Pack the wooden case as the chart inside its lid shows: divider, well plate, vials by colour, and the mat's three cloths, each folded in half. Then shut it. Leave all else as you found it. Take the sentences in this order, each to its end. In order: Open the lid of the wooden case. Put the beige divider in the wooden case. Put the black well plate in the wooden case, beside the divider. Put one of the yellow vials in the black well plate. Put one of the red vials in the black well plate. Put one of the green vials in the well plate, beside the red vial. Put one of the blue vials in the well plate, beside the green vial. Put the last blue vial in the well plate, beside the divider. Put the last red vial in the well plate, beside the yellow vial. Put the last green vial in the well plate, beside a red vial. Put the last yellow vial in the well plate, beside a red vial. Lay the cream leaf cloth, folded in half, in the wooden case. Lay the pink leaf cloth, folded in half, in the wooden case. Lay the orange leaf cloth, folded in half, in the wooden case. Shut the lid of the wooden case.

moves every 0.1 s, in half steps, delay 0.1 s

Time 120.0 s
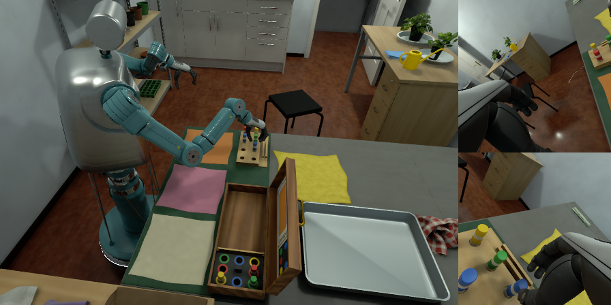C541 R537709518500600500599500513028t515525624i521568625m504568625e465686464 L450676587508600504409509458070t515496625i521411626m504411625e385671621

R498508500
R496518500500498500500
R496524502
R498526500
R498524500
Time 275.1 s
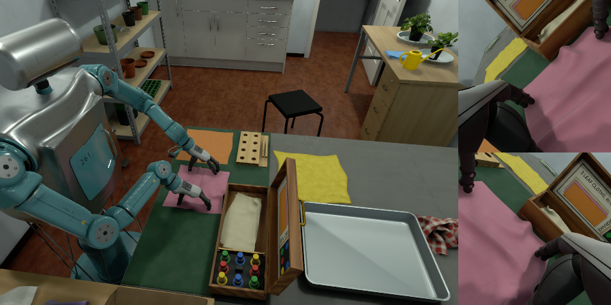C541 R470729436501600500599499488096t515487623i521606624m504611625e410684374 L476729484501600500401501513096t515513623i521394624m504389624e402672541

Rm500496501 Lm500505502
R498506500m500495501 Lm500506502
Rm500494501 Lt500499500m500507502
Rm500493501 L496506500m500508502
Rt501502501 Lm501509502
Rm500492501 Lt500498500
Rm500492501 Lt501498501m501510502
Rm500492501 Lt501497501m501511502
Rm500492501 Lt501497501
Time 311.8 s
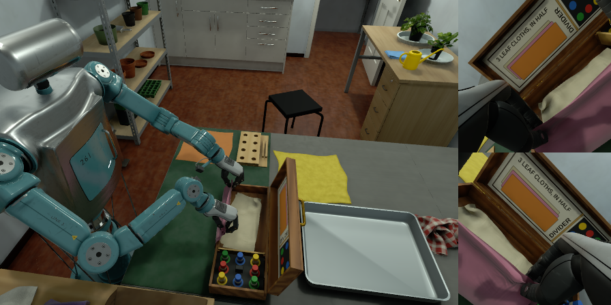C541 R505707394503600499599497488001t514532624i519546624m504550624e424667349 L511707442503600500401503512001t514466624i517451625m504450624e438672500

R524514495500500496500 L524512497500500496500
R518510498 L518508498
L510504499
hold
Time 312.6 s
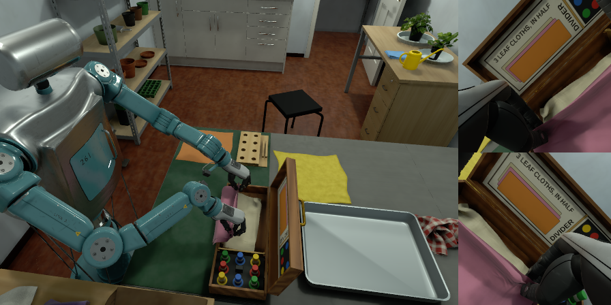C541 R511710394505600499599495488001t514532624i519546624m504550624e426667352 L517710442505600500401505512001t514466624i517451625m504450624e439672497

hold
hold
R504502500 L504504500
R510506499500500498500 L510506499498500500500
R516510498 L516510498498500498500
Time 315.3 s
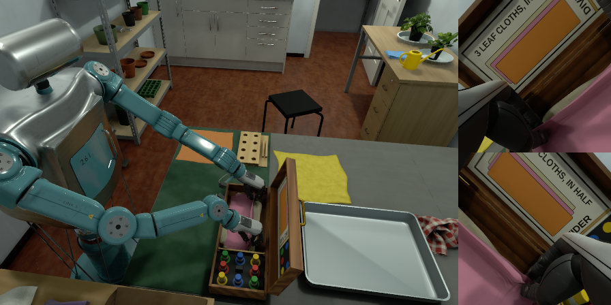C541 R527722392511599499599489488001t514532624i520547624m504550624e432662365 L532723440511599498401511512001t514466624i517451625m504450624e444667485

R496500500t501495500i501518501m500515501 L498500500t501506500i503486500m500485501
Rt500492501i500520501m500514501 L498500500t500508501i501481501m500487501
R498500500i500511500 L496500500i501486500
R498500500t500497501i500504500 Lt500503500i500494500
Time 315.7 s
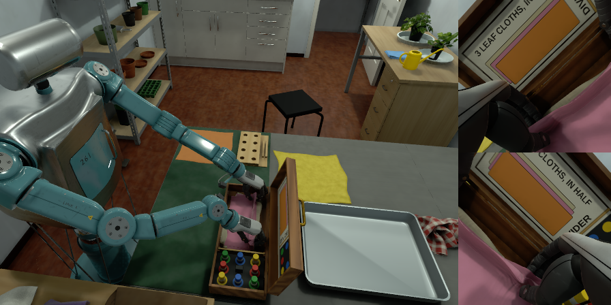C541 R526722392511599499599489488022t515528624i521566626m504565625e432663365 L532722440511599499401511512021t515472624i521436626m504435625e444667485

R496500500 L496500500
hold
R498500500 L498500500
R498500500 L498500500
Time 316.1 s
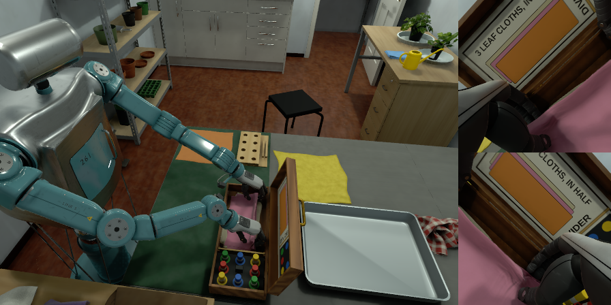C541 R525722392511599499599489488026t515526625i521567626m504567625e431663364 L531722440511599499401511512025t515473624i521433625m504433626e443668486

R498500500
hold
L500500500
hold
R500498500 L500498500
R500490500 L500490500
R500482500 L500482500
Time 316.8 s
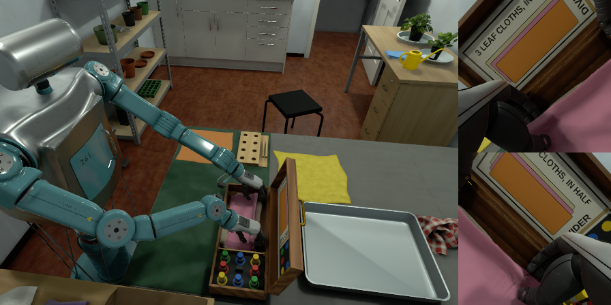C541 R525722392511599499599489488026t515527625i521567626m504567625e431663364 L531722440510599499401511512025t515473624i521433625m504433626e443668486

R500474502 L500472500
R498468500498502502500 L500468500
R498464500 L498464500500500502500
R496464500500500504500 L496464502500500504500e510488513
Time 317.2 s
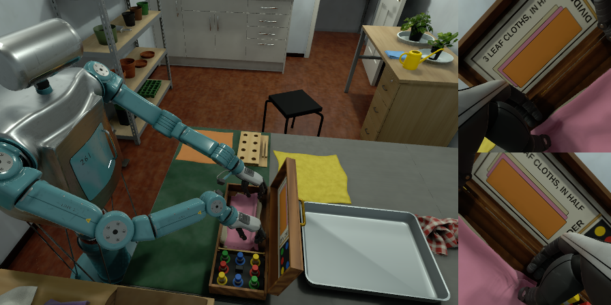C541 R525717392510599499599490488026t515527625i521567626m504567625e431663362 L531717440511599498401511512025t515473624i521433625m504433626e443667488

R492466501 L494466503501500506500e510488515
R490466501501500506500e504488483 L490468503501500506500e507490511
R486468504501500506500 L486468504501500506500
R484468504501500506500 L484468504500500504500
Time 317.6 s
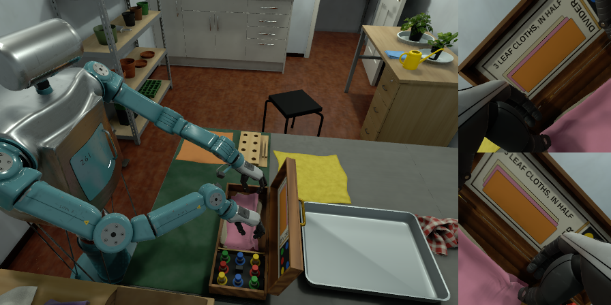C541 R523710392507600499599493487026t515527625i521567626m504567625e432661359 L529710440507600499401507512025t515473624i521433625m504433626e445665491

R478474504 L478472504500500504500
R478474504500500504500 L477474507501500506500
R475476507500500504500 L475476507
R473478507500500504500 L474480505500500504500
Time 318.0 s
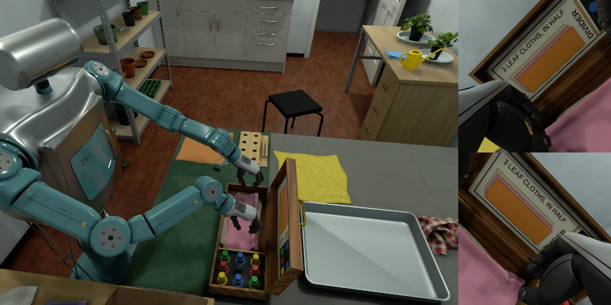C541 R519704393504600499599496487026t515527625i521567626m504567625e431661356 L525704441504600499401504512025t515473624i521433625m504433626e445665494

R470482505500500504500 L471482507500500504500
R471484507500500504500 L471484507500500504500
R469486508500500504500 L469486508
R469488508500500504500 L471488507500500504500
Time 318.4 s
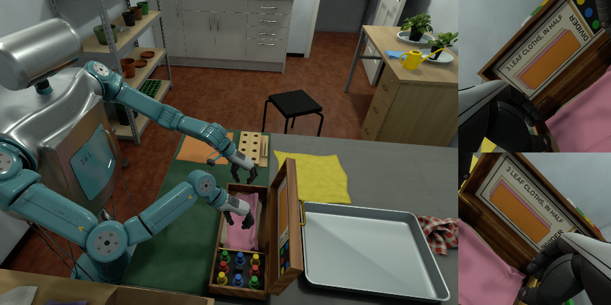C541 R513699394502600500599498487026t515527625i521567626m504567625e430662353 L519700443502600499401502512025t515473624i521433625m504433626e443667497

R476492505 L475490507
R484494504 L482494504
R492498503
L498500500
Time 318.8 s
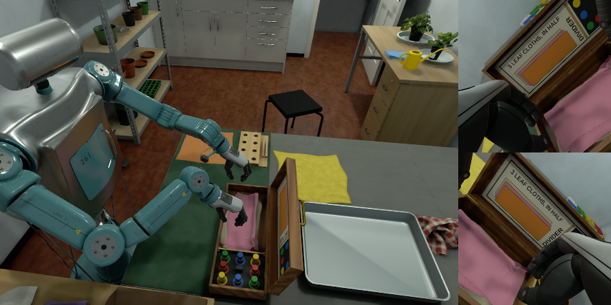C541 R508697396501600500599499487026t515527625i521567626m504567625e428663351 L513697444500600499401500512025t515473624i521433625m504433626e442668500

hold
hold
R485500508t500498500i500502500m500502500 L487500510t500503500i500497500m500497500
R470500520t500493500i500507500m500507500 L472500519t500509500i500492500m500491500
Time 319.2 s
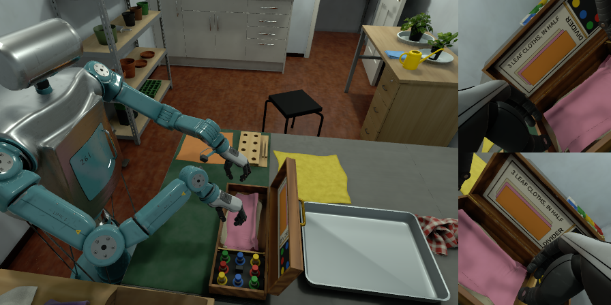C541 R507697396500600500599500487026t515527625i521567626m504567625e428663351 L513697444500600499401500512025t515473624i521433625m504433626e442668500

R457502529500500502500t500487500i500513500m500512500e492510497 L457502531t500514500i500487500m500486500
R452502534t500483500i500516500m500516500 L450502536t500517500i500484500m500484500
R448504536t500483500i500516500m500516500 L448506538t500516500i500484500m500485500
R446506538m500511500 L448506538502500502500e470508552
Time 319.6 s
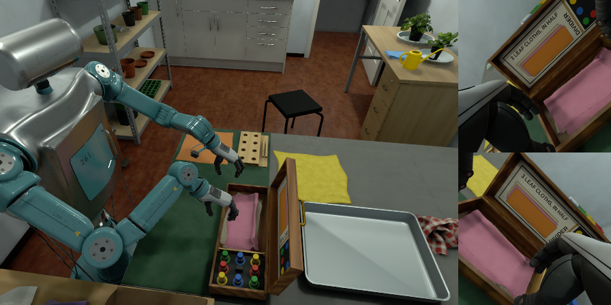C541 R498698402500600500599500487055t515512625i521582626m504582625e427666351 L504698451500600499401500512057t515489624i521417625m504417626e437671508

R446506538 L446506538i500495500
R446508538 L446508540
R446508538 L448510540
R448510538 L448510538500500500500
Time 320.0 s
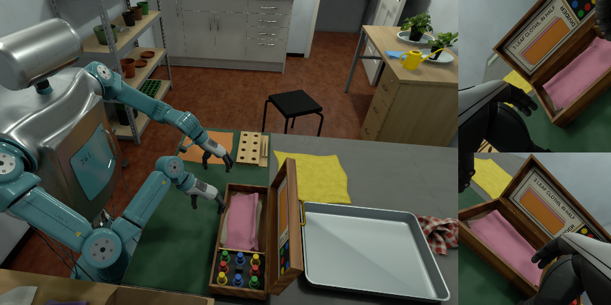C541 R486699410500600500599500487072t515503625i521590626m504590625e423670353 L492699459500600500401500512072t515497624i521410626m504410626e430673519

R448514538 L450514538
R450518538 L450518538
R450522538500498500500 L450522538
R452524536e486516516 L452524538
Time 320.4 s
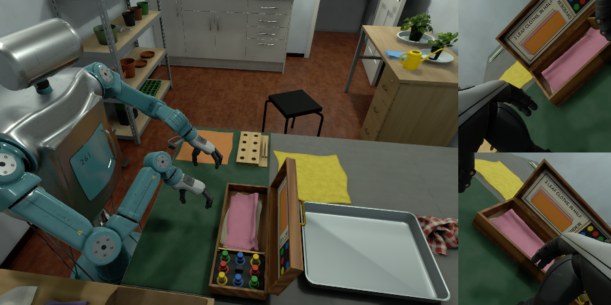C541 R475702418500600500599500487072t515503625i521590626m504590625e420675357 L481702467501600500401501512072t515497624i521410626m504410626e420674529

R452526536 L454528537500500500500
R456528535500500500500 L456530535
R465524528 L465524528
R476518519 L476516519
